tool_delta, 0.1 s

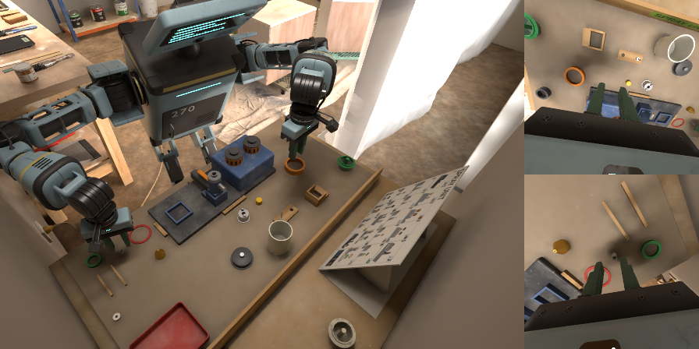R -359 762 416, 0 100 -1, -92 0 -38, 30. L 130 599 638, 1 100 -1, -69 0 -73, 25. Base. Camera 835, 4 74 67, 100 -5 0

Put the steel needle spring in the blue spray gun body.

R498504514 L500500500 B500500500
